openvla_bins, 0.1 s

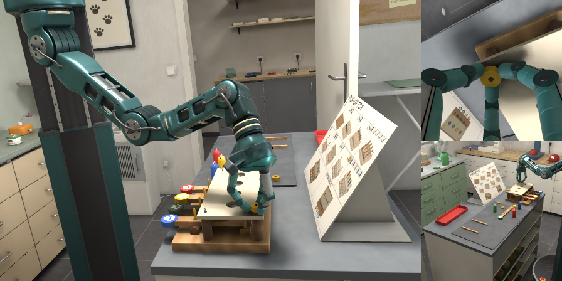R 98 140 755, 9 95 29, -44 -22 87, 20, tips 0 -19 152, 16 9 152, -15 9 152. Base. Camera 466, -10 -96 -28

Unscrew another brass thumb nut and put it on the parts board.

128 127 128 126 112 124 9 128 125 129 133 130 130 124 131 131 128 128 128
